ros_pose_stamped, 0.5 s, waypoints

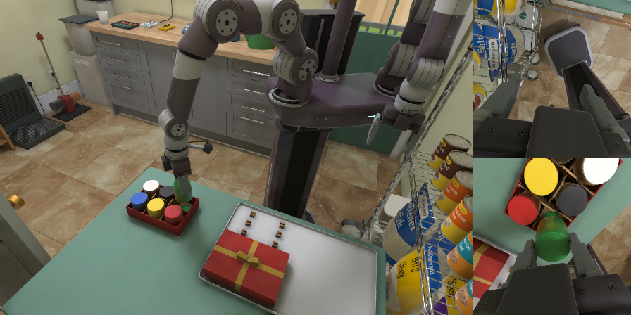R 182 -552 133, -1 1 -100, -98 -20 0, 52. L 252 68 277, -1 0 -100, -56 -83 0, 94. Base. Camera 794 -519 738, -75 17 -64, 19 98 4
right_pose: {position: {x: 0.1821, y: -0.5515, z: 0.1331}, orientation: {x: -0.775, y: 0.632, z: 0.004, w: 0.001}}
right_gripper: {position: 0.0520}
left_pose: {position: {x: 0.2521, y: 0.0679, z: 0.2770}, orientation: {x: -0.956, y: 0.293, z: 0.004, w: 0.001}}
left_gripper: {position: 0.0940}
base: {forward: 0.0000, left: 0.0000, turn_left: 0.000}

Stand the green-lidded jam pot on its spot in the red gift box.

right_pose: {position: {x: 0.1830, y: -0.5510, z: 0.0883}, orientation: {x: -0.775, y: 0.632, z: 0.001, w: 0.005}}
right_gripper: {position: 0.0418}
left_pose: {position: {x: 0.2522, y: 0.0676, z: 0.2771}, orientation: {x: -0.956, y: 0.293, z: 0.004, w: 0.001}}
base: {forward: 0.0000, left: 0.0001, turn_left: 0.000}
